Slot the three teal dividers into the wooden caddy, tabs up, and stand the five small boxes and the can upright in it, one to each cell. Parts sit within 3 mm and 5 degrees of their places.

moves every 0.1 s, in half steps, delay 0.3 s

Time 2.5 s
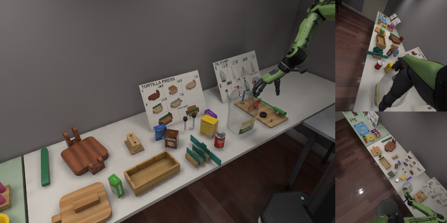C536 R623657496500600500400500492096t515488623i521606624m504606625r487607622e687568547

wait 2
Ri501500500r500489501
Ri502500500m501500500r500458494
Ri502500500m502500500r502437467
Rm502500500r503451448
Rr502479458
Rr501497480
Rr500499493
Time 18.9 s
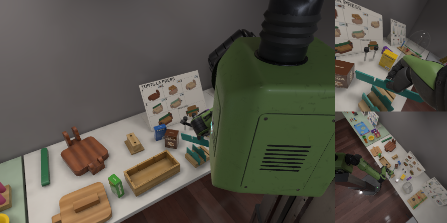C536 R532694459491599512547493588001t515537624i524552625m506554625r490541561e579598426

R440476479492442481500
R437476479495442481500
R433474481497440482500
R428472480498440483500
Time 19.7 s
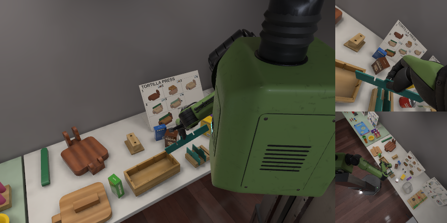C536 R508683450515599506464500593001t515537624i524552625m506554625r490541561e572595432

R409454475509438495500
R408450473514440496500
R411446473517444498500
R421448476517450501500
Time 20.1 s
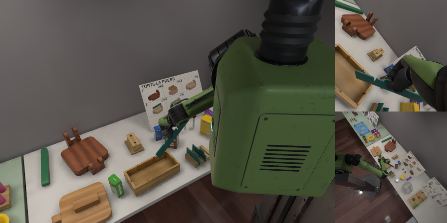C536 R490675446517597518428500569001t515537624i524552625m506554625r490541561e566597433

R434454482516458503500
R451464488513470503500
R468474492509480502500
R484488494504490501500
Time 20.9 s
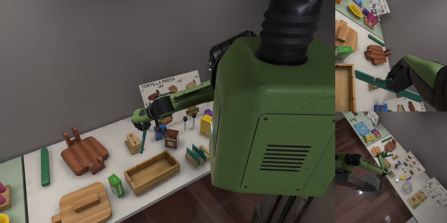C536 R466660440502591540403492524001t515537624i524552625m506554625r490541561e560601433

B502500494
B504500483
B507500470
R500500503 B510500459
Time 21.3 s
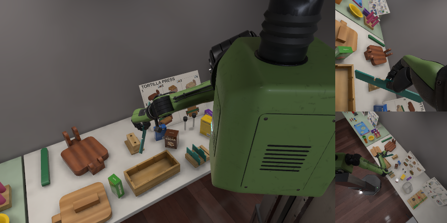C536 R467660440502591540403491524001t515537624i524552625m506554625r490541561e560601433

B514499449
R502500501 B516499439
B517499432
B519499427
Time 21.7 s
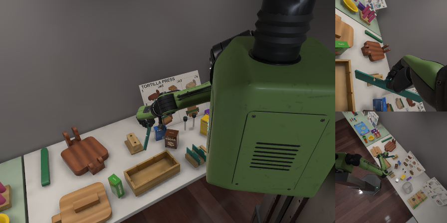C536 R475660448506591540406491533001t515537624i524552625m506554625r490541561e568601432

B520499422
R502500501 B521498419
B520498419
B520498422
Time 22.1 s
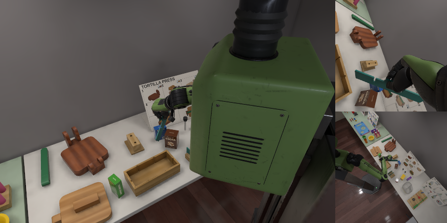C536 R494660462514591538415491551001t515537624i524552625m506554625r490541561e583600428

B519499426
B518499431
R498498499 B516499437
B513499446
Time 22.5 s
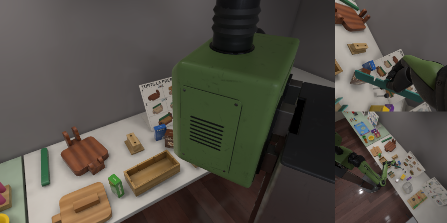C536 R519660473522592534429492570001t515537624i524552625m506554625r490541561e597600419

R498498499 B511499457
B508499468
R497498500 B505499480
hold
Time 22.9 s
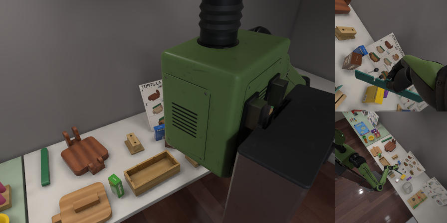C536 R539660477528592529442492581001t515537624i524552625m506554625r490541561e606600411

R497500500
hold
hold
R498500499 B500500500
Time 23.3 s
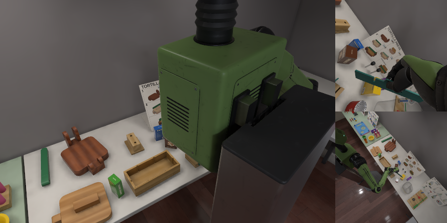C536 R544660478529591528446491584001t515537624i524552625m506554625r490541561e607601409

R492506491499500504500
R482516480495500509500
R467526465493502518500
R450534451490502525500
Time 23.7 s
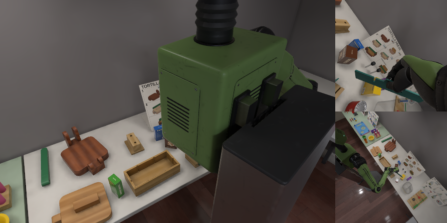C536 R544660478529592528446491584001t515537624i524552625m506554625r490541561e607602409

R434540435488504534500
R419542425485506540500
R409534422484506544500
R403526420486508545500
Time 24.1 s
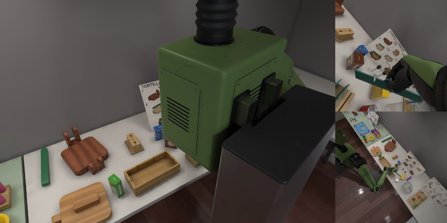C536 R535666470516596522448489585001t515537624i524552625m506554625r490541561e602611399

R400514423486508545500
R401506426489510545500
R409496438490510541500
R424492448492510535500
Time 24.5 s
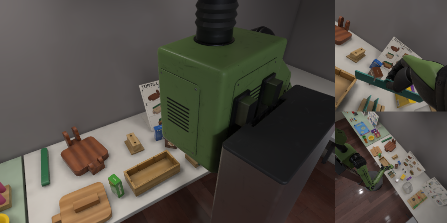C536 R515673454486598512457483589001t515537624i524552625m506554625r490541561e590624380

R444490461494508526500
R464492475496506517500
R480496486
hold
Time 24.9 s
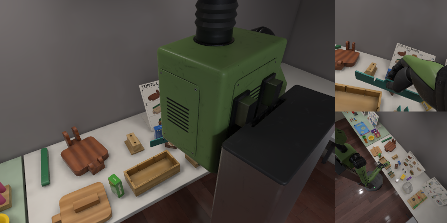C536 R496672442460591507469479593001t515537624i524552625m506554625r490541561e577629366

hold
hold
hold
hold
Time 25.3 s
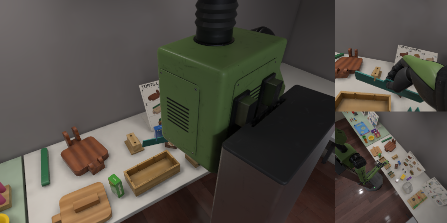C536 R492671440456589507472479594001t515537624i524552625m506554625r490541561e575630363

R500498500
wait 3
B499500505
B496500519
R498500499 B493500537
R498500499502500501500 B490500552
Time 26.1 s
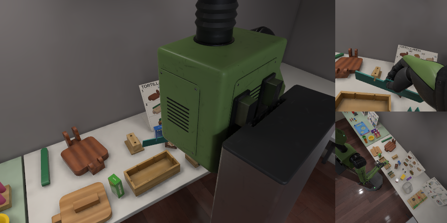C536 R493671440456589507472479593001t515537624i524552625m506554625r490541561e575630363

B488499558
R500500497500500500500 B488499555
B491500542
B496500523
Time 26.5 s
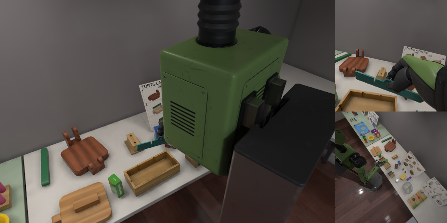C536 R483671433455589502461478590001t515537624i524552625m506554625r490541561e574630367

R500500503
R500500503
hold
hold
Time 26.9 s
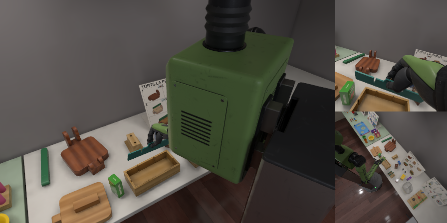C536 R476671425455589497452478585001t515537624i524552625m506554625r490541561e573630369

hold
hold
hold
hold
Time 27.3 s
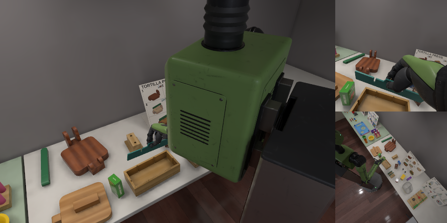C536 R476671426455589497452478585001t515537624i524552625m506554625r490541561e573630369

R499512502500500497500
R496526505497500495500
R492548506495502491500
R491566508492502488500
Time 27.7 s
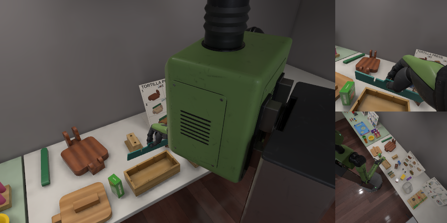C536 R476671426455589497452478585001t515537624i524552625m506554625r490541561e572630369

R489584507490502484500
R489586504488500483500
R490574502491500485500
R493556499495500491500
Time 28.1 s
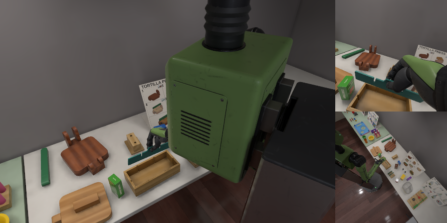C536 R474683427461592494452486586001t515537624i524552625m506554625r490541561e566632370

R496540499497500495500
R500528500
R502514501
hold
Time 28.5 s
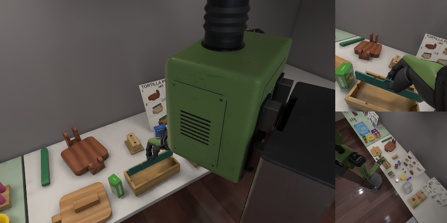C536 R473697427470595488451495587001t515537624i524552625m506554625r490541561e559634372

hold
hold
hold
hold
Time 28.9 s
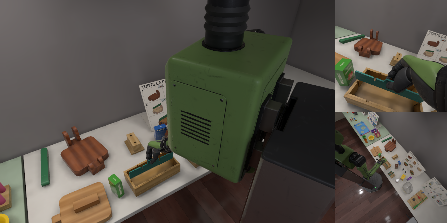C536 R473700427470595488451496587001t515537624i524552625m506554625r490541561e558634372

hold
R500502500498500499500
R500506500
R500508500
R500512500
R500512500
R500512500
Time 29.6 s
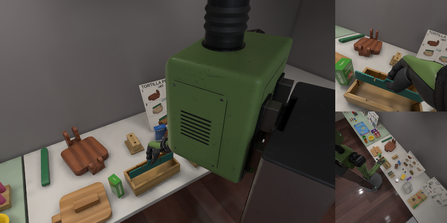C536 R473701427471595487451497587001t515537624i524552625m506554625r490541561e558635373

R502506501501500498500
R504502501
R503504503
R502508501500500500500
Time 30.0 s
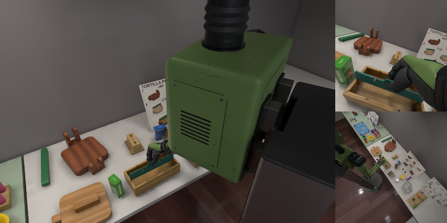C536 R473703427471595487451497587001t515537624i524552625m506554625r490541561e557635373

R500512500
R498514499
hold
hold
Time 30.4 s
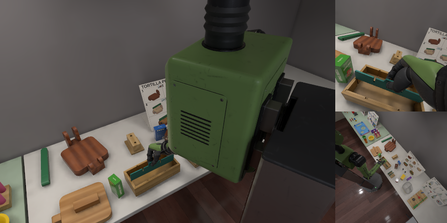C536 R474704427472595488451497587001t515537624i524552625m506554625r490541561e557635373

hold
hold
R500500500
hold
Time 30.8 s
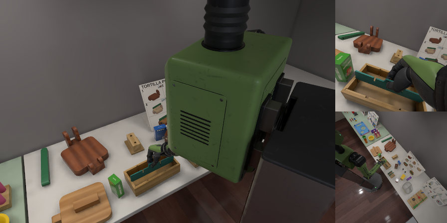C536 R473706427472595487451497587001t515537624i524552625m506554625r490541561e556635373

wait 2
R500508500498500499500
R499518502
R497524500497500497500
R500524500
R500522500
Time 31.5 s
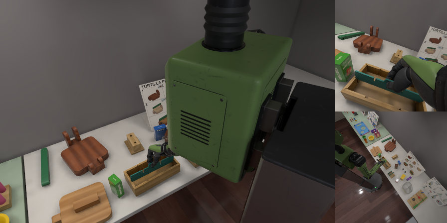C536 R473707427472595487451497587001t515537624i524552625m506554625r490541561e555635374

R500520500
R500516500
R500512500
hold
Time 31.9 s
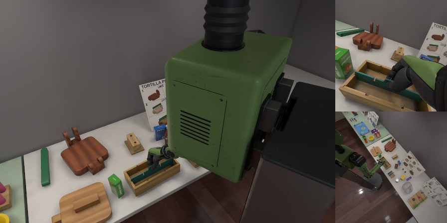C536 R473712427473595486451499587001t515537624i524552625m506554625r490541561e553635375

hold
hold
hold
hold
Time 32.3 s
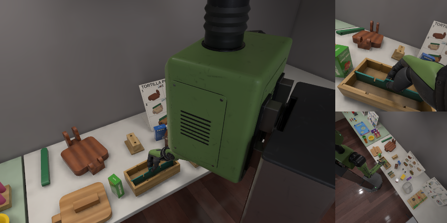C536 R473714427473595486451499587001t515537624i524552626m506554625r490541561e552636375

hold
Rt500503500i500499500m500499500
Rt499500500i500499500m500499500
Rt500498500i500501500m500502500
Rt500497500i500503500m500503500
Rt500496500i500505500m500505500
Ri500506500m500504500r500500501
Rt500499500i500505500m500503500r500499502
Rt500501500r500499503
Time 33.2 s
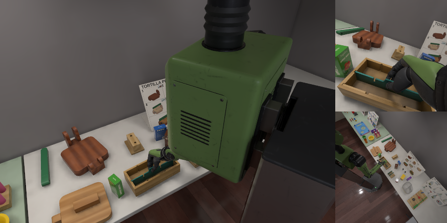C536 R473714427473595486451499587006t515534625i524554626m506556625r490541561e552636375

Rr500499503
hold
Rr500500502
hold
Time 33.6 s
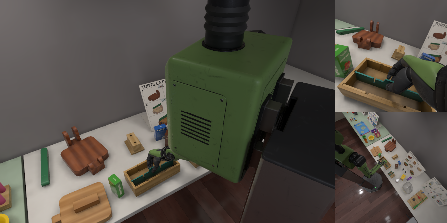C536 R473714427473595486451499587012t515533625i524560626m506560625r490540564e552636375

hold
R498490499t500497500i500503500m500504501
R500476500m500504501
R504462511500500497500m500503500
R510458526498504493500
R518460559497508487500
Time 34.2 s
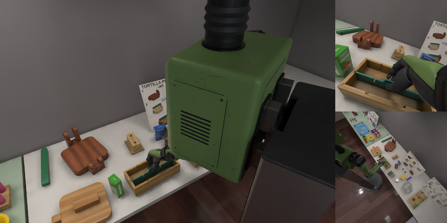C536 R473713427473595486451499587015t515532625i524562626m506562626r490540566e553635375

R530470592498514480500
R549478608496520473500
R568486606494528469500
R590492592490534465500
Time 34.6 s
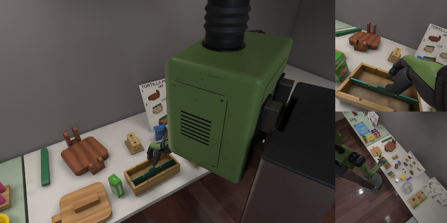C536 R476705436479597486455502589018t515531625i524563626m506564625r490540566e556635383

R604498578489538463500
R616500564489542463500
R621496558491544461500
R625490549492546460500
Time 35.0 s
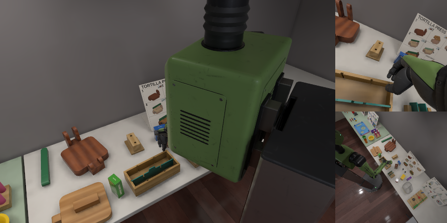C536 R492703455497598483476516596018t515531625i524563626m506564625r490540566e557632398

R625482543493548461500
R626474536498550462500
R625468531499550460500
R622460525501548462500
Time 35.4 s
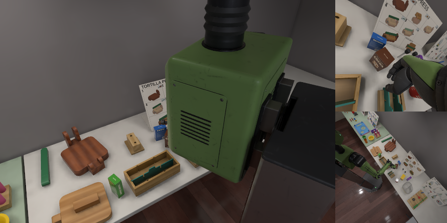C536 R517701466517595474513524596018t515531625i524563626m506564625r490540566e561628409

R613456520503548461500
R597454515504542467500
R579458508504534473500
R559468504504526480500
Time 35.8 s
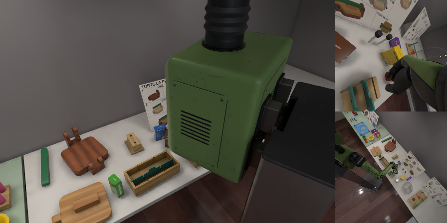C536 R542694472531589465551515584018t515531625i524563626m506564625r490540566e564623417

R540476502503518484500
R520486501
hold
hold
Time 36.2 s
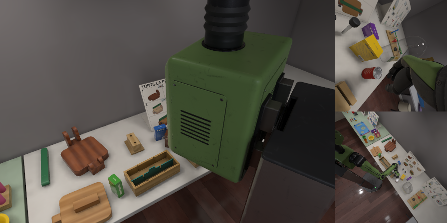C536 R557687474538584460571502570018t515531625i524563626m506564625r490540566e566619421

hold
R501500498 B500500505
B501500519
R498500499 B503500538
B504500552
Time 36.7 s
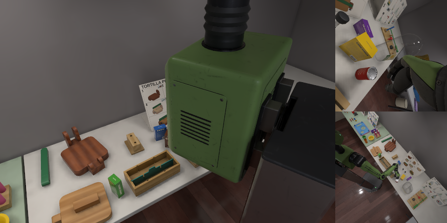C536 R559686474539583459572500569018t515531625i524563626m506564625r490540566e566619422

R493498499 B504500554
B503500544
R501500498 B502500525
R506500499
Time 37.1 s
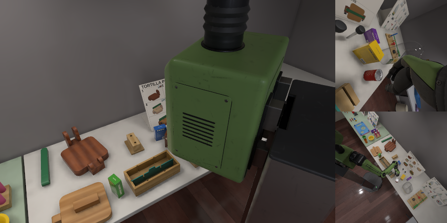C536 R542686476543583464564500577018t515531625i524563626m506564625r490540566e553619426

R507502501
hold
hold
hold
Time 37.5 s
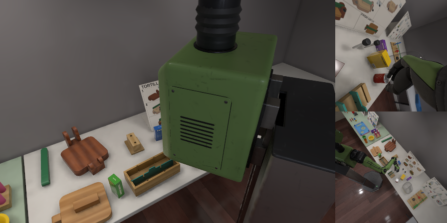C536 R532686477545583467559500581018t515531625i524563626m506564625r490540566e548619427

hold
hold
hold
R502506491500504500500
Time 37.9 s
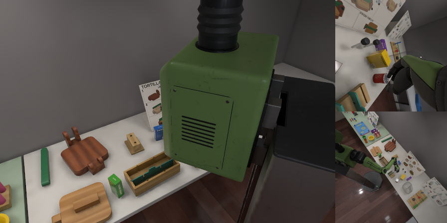C536 R532686477545583467559500581018t515531625i524563626m506564625r490540566e548619427

R504516480500508500500
R507528467501514498500
R510538454501518498500
R512546438500524497500
